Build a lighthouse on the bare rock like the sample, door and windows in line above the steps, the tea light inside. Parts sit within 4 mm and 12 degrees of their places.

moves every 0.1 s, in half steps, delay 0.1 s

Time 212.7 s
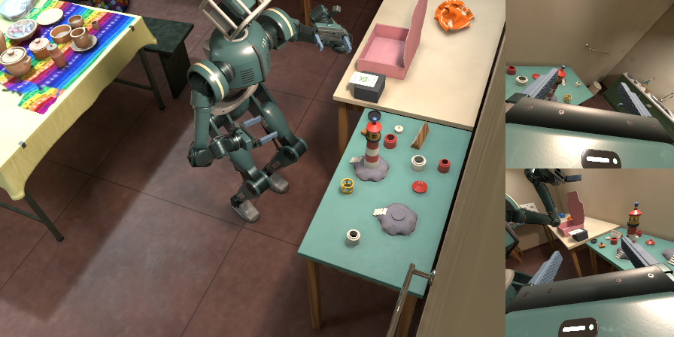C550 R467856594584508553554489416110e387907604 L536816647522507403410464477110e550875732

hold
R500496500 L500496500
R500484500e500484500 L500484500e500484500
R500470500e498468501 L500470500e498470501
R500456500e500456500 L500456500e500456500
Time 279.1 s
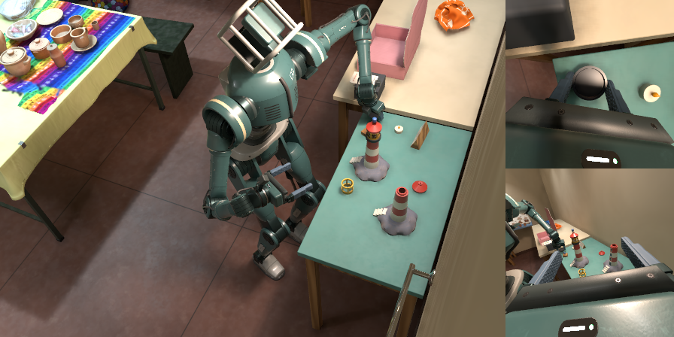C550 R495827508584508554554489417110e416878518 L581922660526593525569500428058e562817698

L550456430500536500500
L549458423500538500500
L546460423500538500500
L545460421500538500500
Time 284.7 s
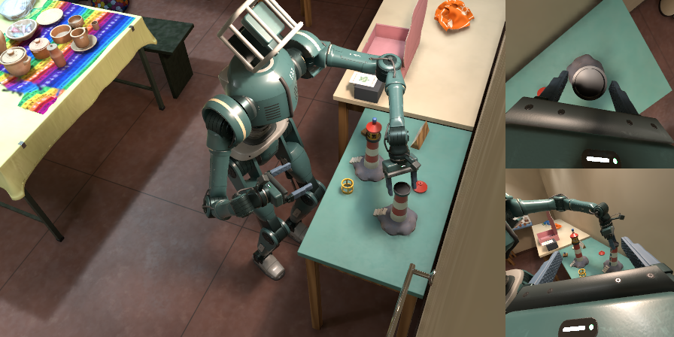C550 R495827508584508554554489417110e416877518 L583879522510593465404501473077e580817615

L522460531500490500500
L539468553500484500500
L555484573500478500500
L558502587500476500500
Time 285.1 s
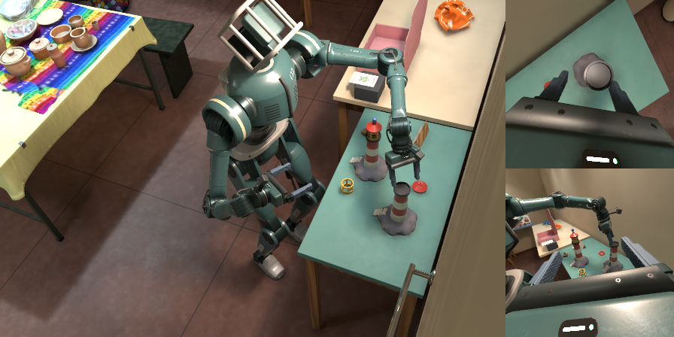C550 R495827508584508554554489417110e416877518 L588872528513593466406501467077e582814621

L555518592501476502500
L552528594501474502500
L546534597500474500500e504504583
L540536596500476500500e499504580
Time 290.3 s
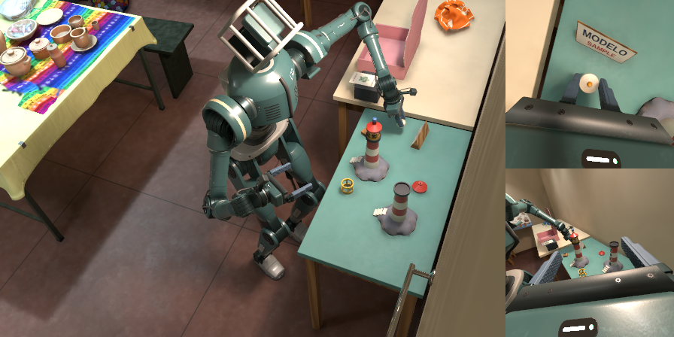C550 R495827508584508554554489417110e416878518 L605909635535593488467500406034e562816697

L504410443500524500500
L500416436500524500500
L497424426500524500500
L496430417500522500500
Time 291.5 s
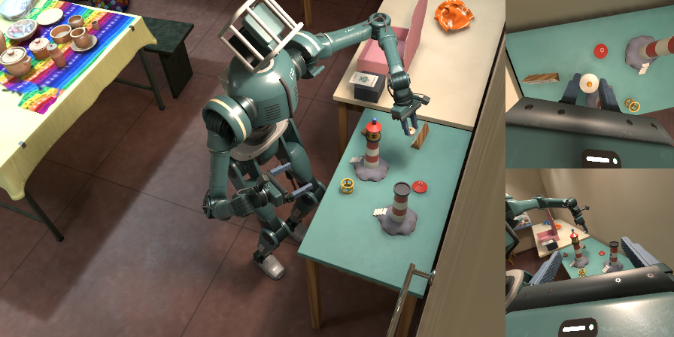C550 R495827508584508554554489417110e416878518 L601870582524593473425500434034e579814673

L474482396499524498500
L472488397499522498500e519492408
L471492398498522501500e511492407
L467496396498524501500e507496405
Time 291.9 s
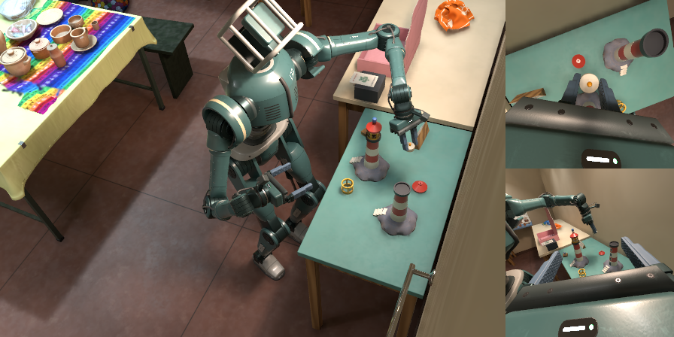C550 R495827508584508554554489417110e416878518 L595866559519593469415500448034e584813653

L465502398500522500500
L465506400499522498500
L464508406499522498500
L463510414497520500500
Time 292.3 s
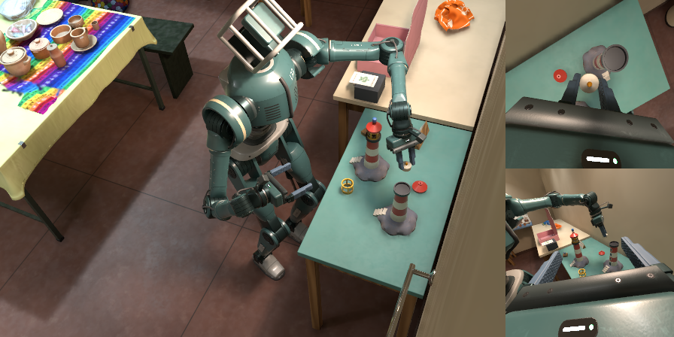C550 R495827508584508554554489417110e416877518 L588867537514593466407500463034e584813633

L471510434498516501500
L479508458500510500500
L490504480
hold
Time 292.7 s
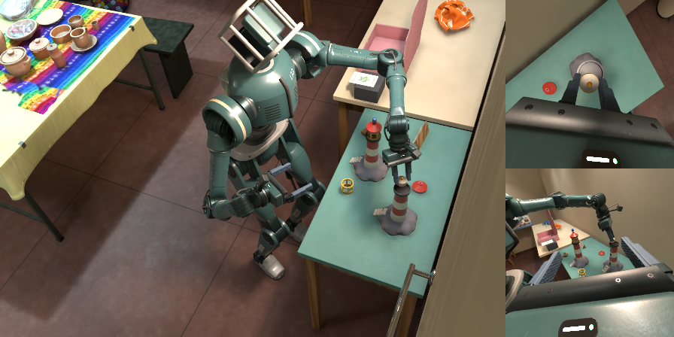C550 R495827508584508554554489417110e416877518 L583869525510593465404500473034e581815619

L500500500
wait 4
L502502493500502500500
L504504486
L503508485
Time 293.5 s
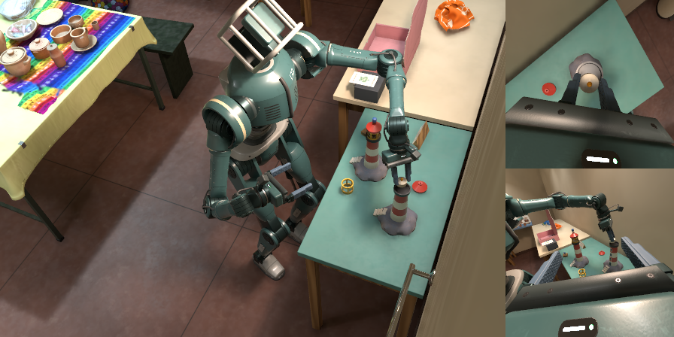C550 R495827508584508554554489417110e416877518 L583869524510593465404500473034e581815618

L504512489
L503516495
L500516497
L500514500
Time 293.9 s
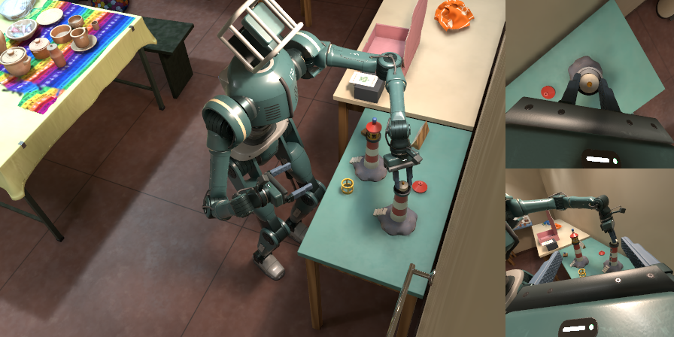C550 R495827508584508554554489417110e416877518 L584871522510593465404500473034e580816615

L500512500
hold
hold
hold
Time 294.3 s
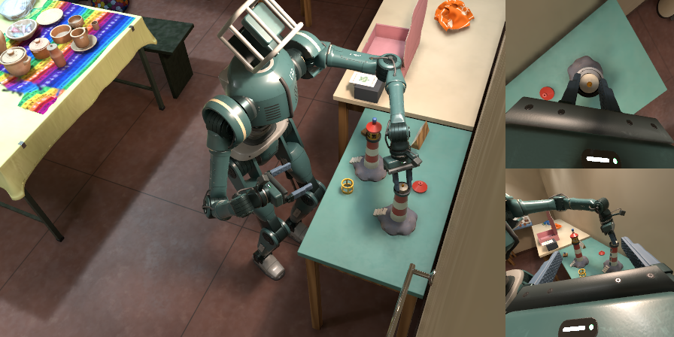C550 R495827508584508554554489417110e416877518 L584874521510593465404500473034e580817615

L500500500500500500520
hold
hold
hold
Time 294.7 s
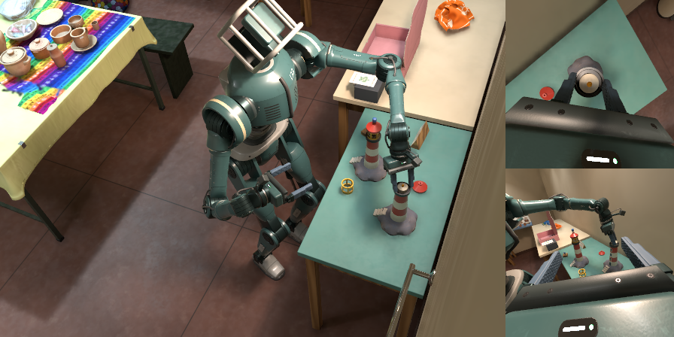C550 R495827508584508554554489417110e416877518 L584874521510593465404500473053e580817615

hold
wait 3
R509514508498502504460 L498486504
R519528518495506509460 L501470512
R531546529492510516460 L509466531
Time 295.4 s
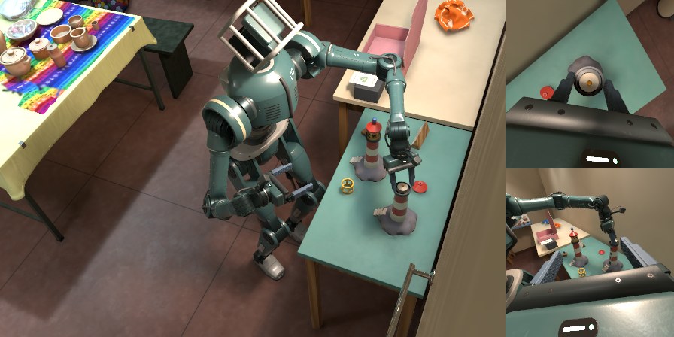C550 R496829509584510553554489416102e415878518 L583872522510593465404500473054e580817616

R538558539490512520500 L518476552497500500500
R544572547490512523500 L532498569
R547580550488514527500 L542522576497500500500
R547584550490516529500e495510522 L547542575
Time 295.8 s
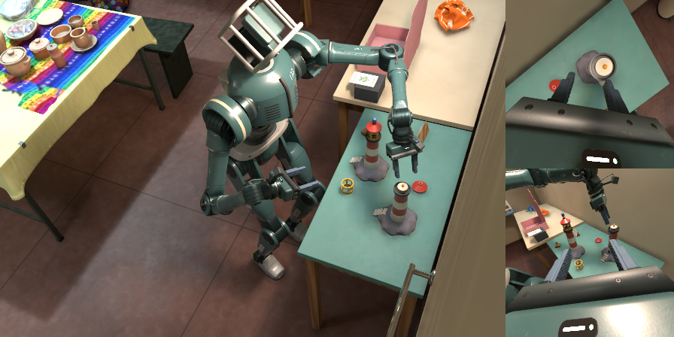C550 R505842518586527544548491413067e413879523 L588869534511592463404500473054e583815626

R545584551491516530500e505512522 L547550570497500500500e506516572
R542584553491516530500e513514523 L549556566497500500500e502516564
R541584552491516530500 L550560560497500500500
R541584552492516529500 L550564557497500500500
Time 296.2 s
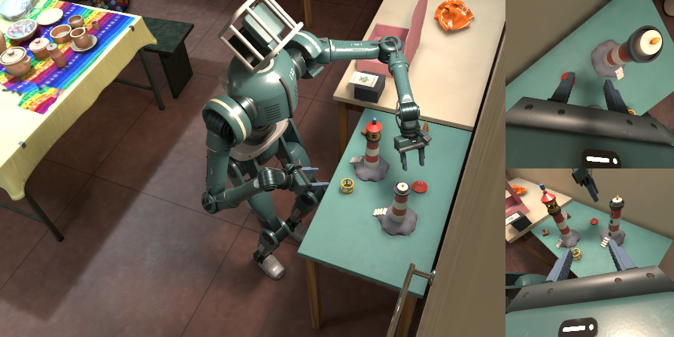C550 R514860529582548531539493408067e413882528 L598880549511592462404500473054e585819642

R541584552492516529500 L551566554
R537584553494516531500e545520538 L549564553497500500500
R537586553494516531500e550520544 L547564550
R537584553494516531500e552518546 L541556542497500500500
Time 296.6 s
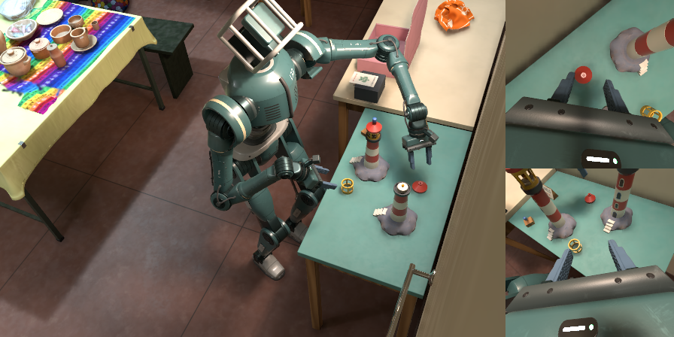C550 R522878541573566520529496404067e421886534 L609894561511591460404500473054e584824651

R535584554495516529500e553514545 L532544531
R536582556496514531500e554504511 L518524516499500498500
R536578556498514530500e561484444
R535576551499514528500e569472420
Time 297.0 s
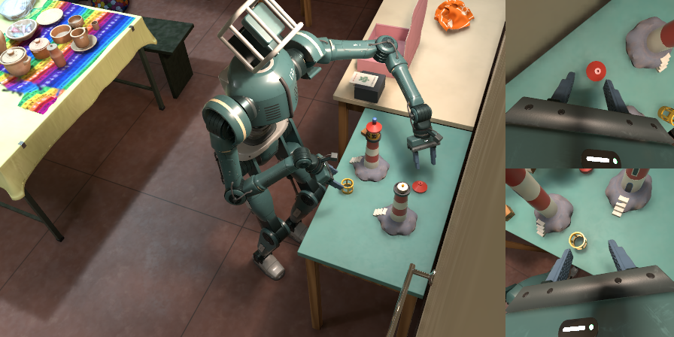C550 R530896553558581510519498402067e432889541 L615901566512590459404501474054e583828655

R528572545500514526500e570474447
R521554537500512520500e559484481
R515534526501508514500e542492498
R508516514
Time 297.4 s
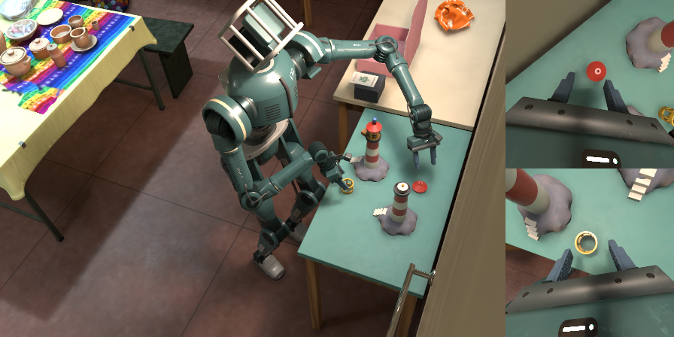C550 R536909562544590504510500400067e445884531 L615901566512590459404501473054e583828655

hold
hold
R500500500
hold
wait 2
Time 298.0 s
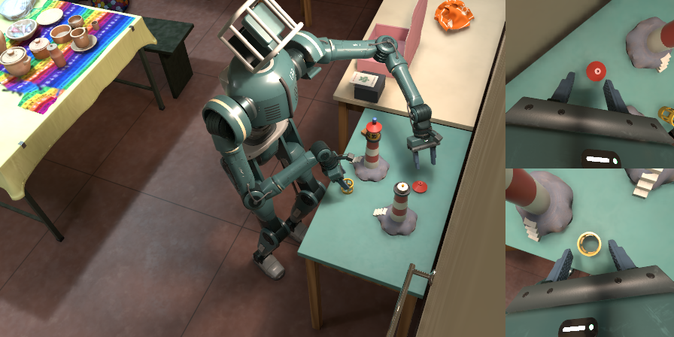C550 R537911563542591504509500400067e448884531 L614901566512590459404501473054e583828655

R506520501
R512542503498498501500e503496495
R514550504e505494491
R511544501e505496493
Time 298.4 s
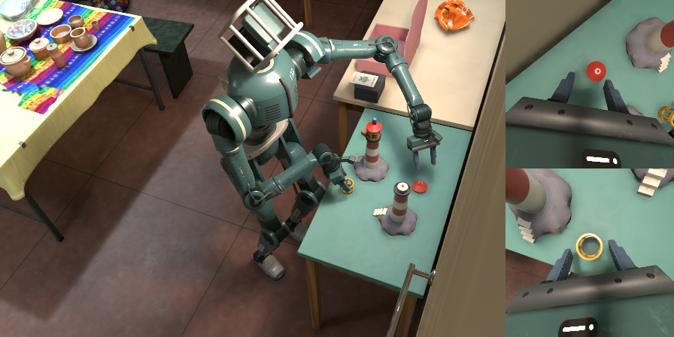C550 R538916564542591504510500400067e448883531 L614901566512590459404501473054e583827655

R508536501e502498496
R507524499e503498498 L500500500
R503512500e502500499
R501504502
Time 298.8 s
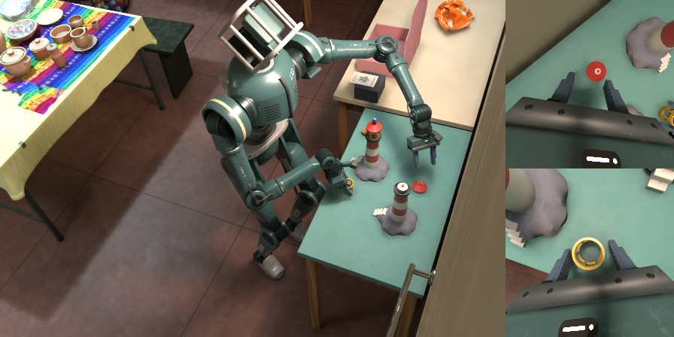C550 R540923564542591504510500401067e449883530 L615901566512590459404501473054e583827655

hold
hold
R500500500500500500492
hold
hold
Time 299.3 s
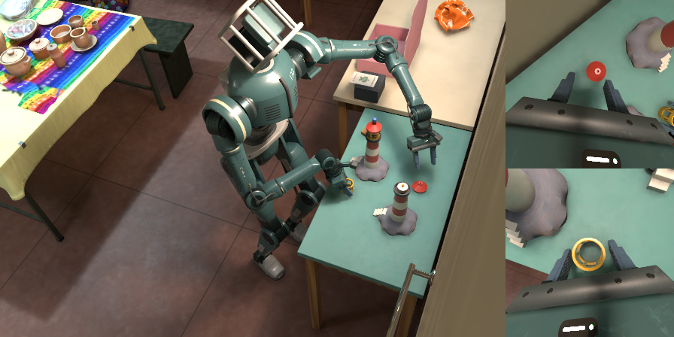C550 R540923564542591504510500401062e449883530 L615901566512590459404501473054e583828655

R500500500500500500492
hold
R500500500500500500492
hold
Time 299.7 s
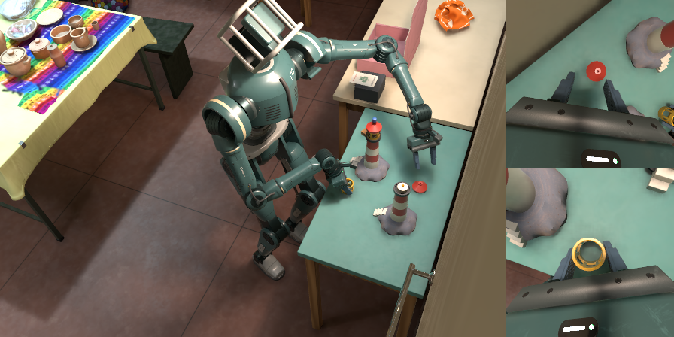C550 R540923564542591504510500401048e449883530 L615901566512590459404501473054e583828655

hold
R502490499e504494492
R503474498500502500492e513486477
R510454490500506500500e529474459
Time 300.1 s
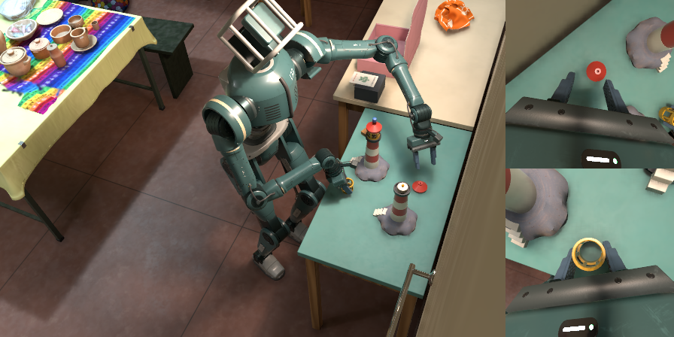C550 R540922564542591504510500400048e450882529 L615901566512590459404501473054e583827655

R520434480500510500500e545458444
R530418466500514500500e553450448
R535410460500516500500e551458465
R539410459500516500500e553454471
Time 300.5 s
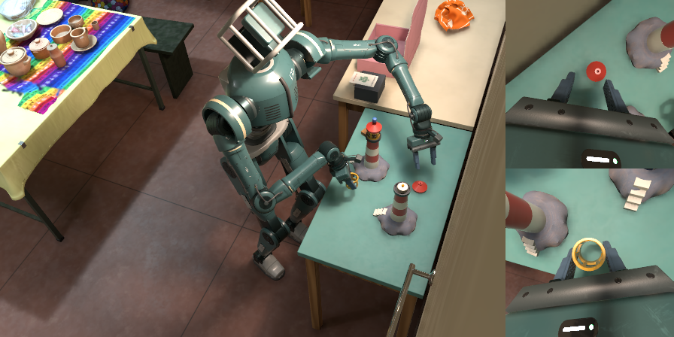C550 R545907558542591500501500400048e458875520 L615901566512590459404501473054e583827655

R541410458500516500500e555446469
R542410454500518500500
R544414453500518500500e551442478
R546416451500518500500e550434476
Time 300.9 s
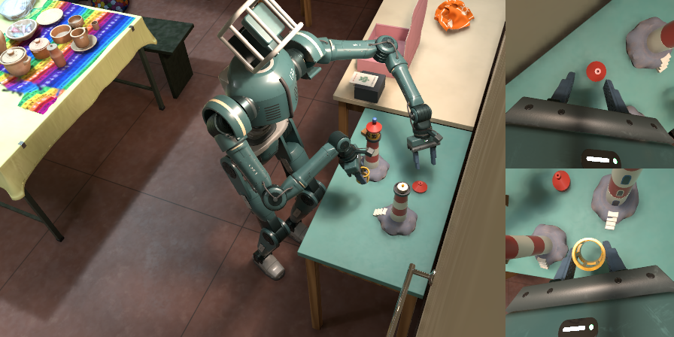C550 R554888549542591495489500401048e469864514 L615901566512590459404501473054e583828655

R549418449500516500500
R552422446500516500500
R555426444500518500500
R558438444500518500500
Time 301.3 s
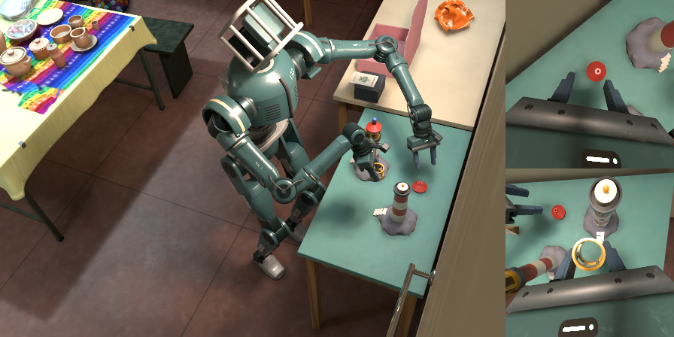C550 R564871538540591490476500403048e480851511 L615901566512590459404501473054e583827655

R561450442500516500500
R556468448499512498500
R541486462499510498500
R525498477
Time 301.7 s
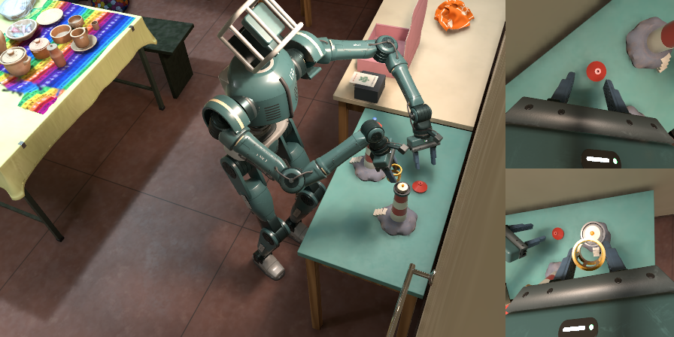C550 R577862527539591486466499406048e488840512 L615901566512590459404501473054e583827655

R511502489
hold
hold
hold
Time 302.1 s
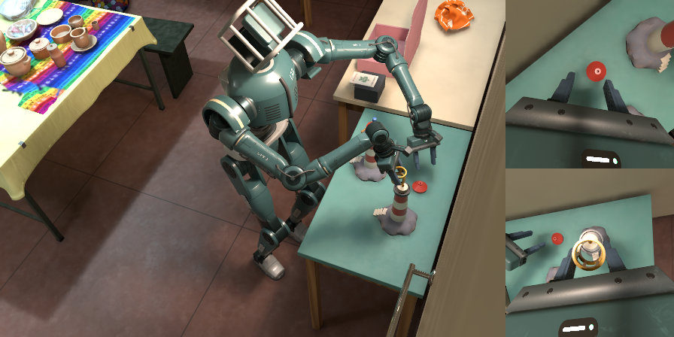C550 R579862524539591485465499406048e490838513 L615901566512590459404501473054e583828655

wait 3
R506500498
R512502496
R516504495
R517506492
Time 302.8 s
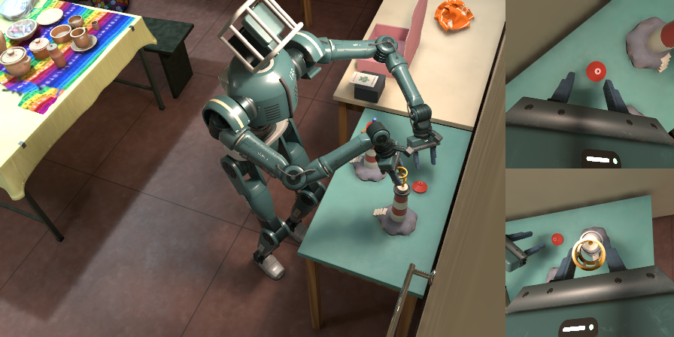C550 R580863524539591485465499407048e490837514 L615901566512590459404501473054e583828655

R512508493
R509510495
R506514498
R503520500
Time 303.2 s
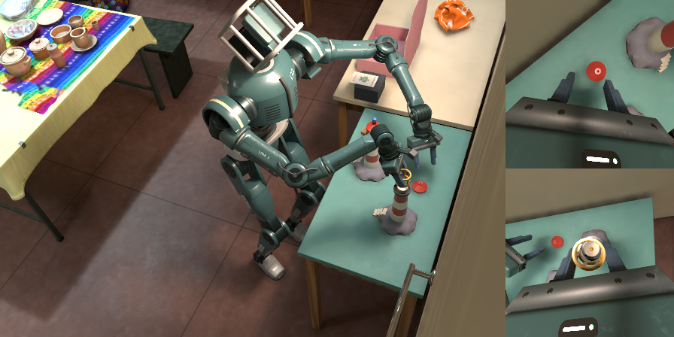C550 R583864523539591485465499406048e491837515 L615901566512590459404501473054e583828655

R500524500
R500522500
R500520500
R500518500
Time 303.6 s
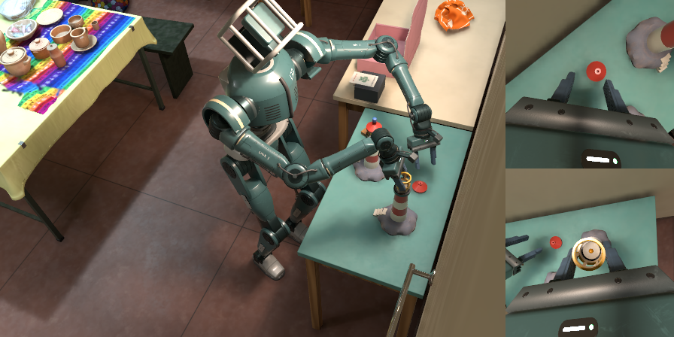C550 R583869523539591485465499406048e491839515 L615901566512590459404501473054e583828655

R500516500
R499514498
R499514498
R500512500
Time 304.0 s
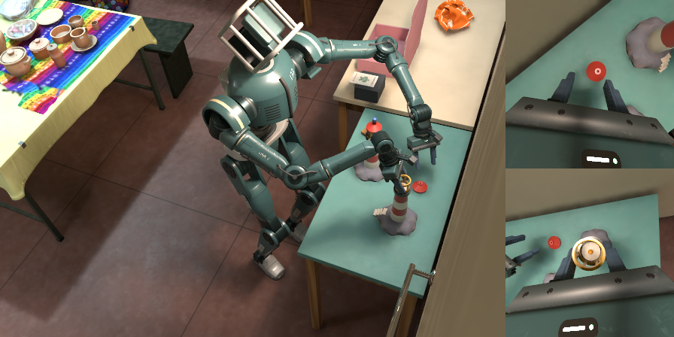C550 R583872523539591485465499406048e490840516 L615901566512590459404501473054e583828655

R500508500
hold
hold
R500502500500500500519
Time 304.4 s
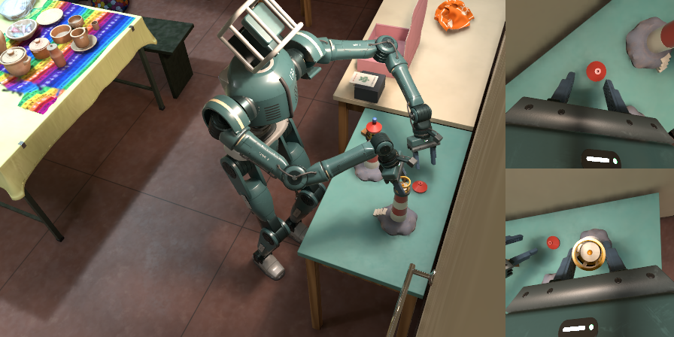C550 R583874523539591485465499406048e490841516 L615901566512590459404501473054e583827655

hold
hold
hold
hold
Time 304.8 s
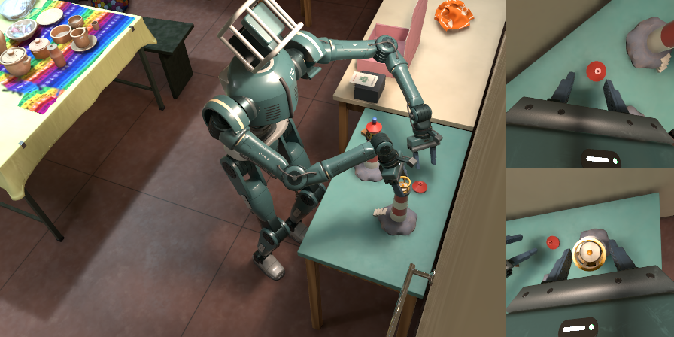C550 R583874523539591484465499406067e490841516 L615901566512590459404501473054e583828655

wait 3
R497484502 L498506497500500500522
R492466503 L495512497
R484448500e497490490 L493516495
R473440491 L492518493
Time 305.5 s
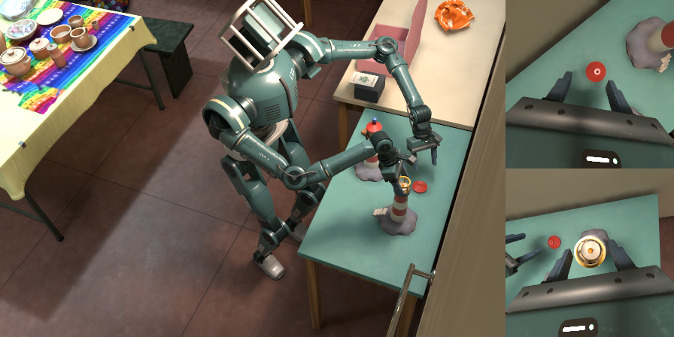C550 R582871523539591485465499406067e490840515 L614902566512590459404501473068e583828654

R453446473 L491520492
R434464455 L490522490
R426488441 L490524490
R426504436 L490526490500498500500
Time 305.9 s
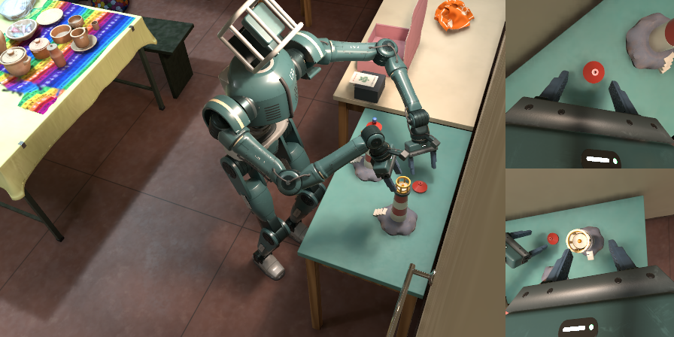C550 R573860518539591484465499406067e484839508 L612907564512590459404501474076e582830652

R430516433500500500500 L491522492
R431522432 L492518493
R433522431e426524467 L493514495
R437522433 L495510497
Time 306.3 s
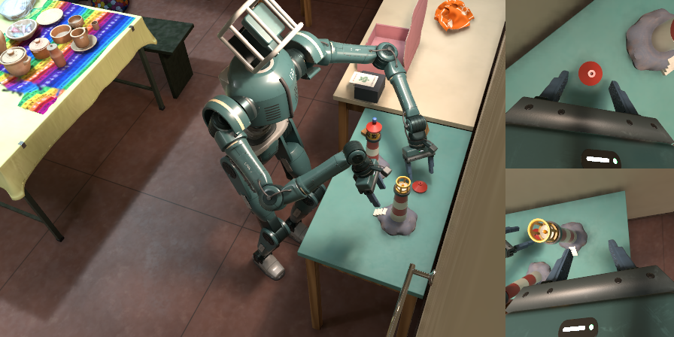C550 R558863503539591484465499407067e469844497 L610911562512590459404501473076e582832650

R449520441 L499506498
R461514454500500500500 L500502500
R479508476
hold
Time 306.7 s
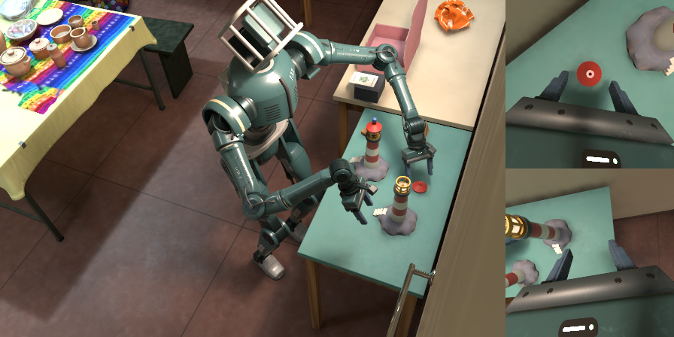C550 R546867491539591485465500406067e456846492 L610913562512590459404501473076e582833649

L500500500
R500500500
hold
hold
L501520494
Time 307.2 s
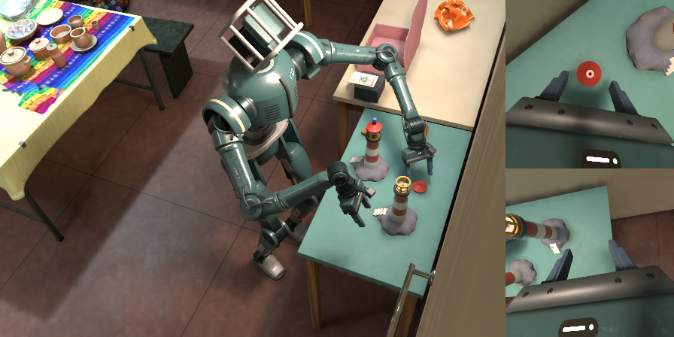C550 R545867490539591485465500406067e455847492 L610913562512590459404501473076e582833650

L503542488
L503550488
L503544488
L503534490
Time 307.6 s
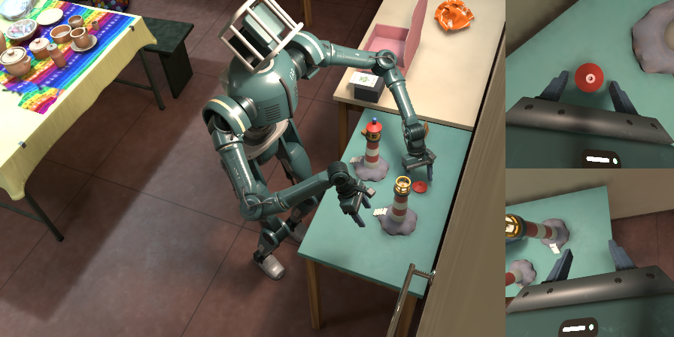C550 R545867490539591485465499406067e455847492 L610921560512590459404500473076e581837646

L502524493
L502512496
hold
hold
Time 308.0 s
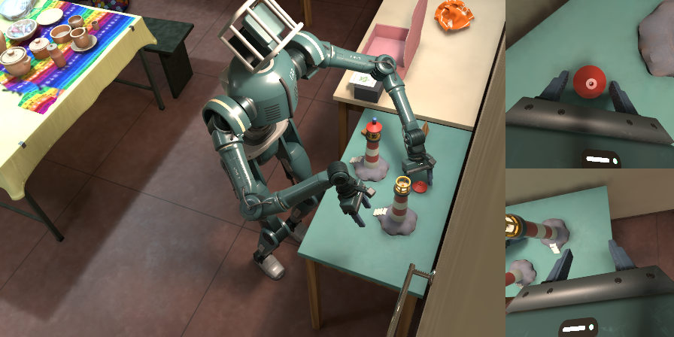C550 R545867490539591485465499406067e455847492 L611925559512590459404501473076e580840642

hold
L501500502500500500492
hold
L500500500
L500500500500500500492
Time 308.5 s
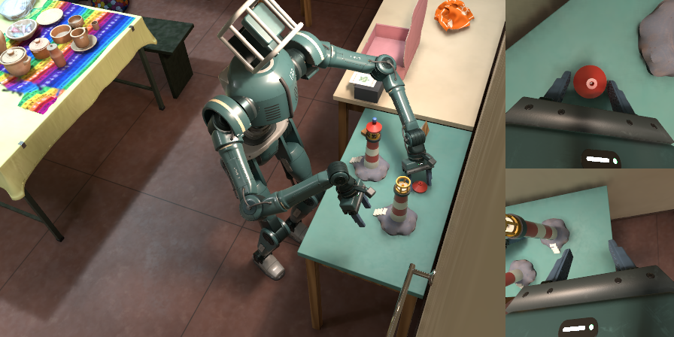C550 R545867490539591485465500406067e455847492 L611925559512590459404501473068e580840642

hold
L500500500500500500492
hold
L500500500500500500492
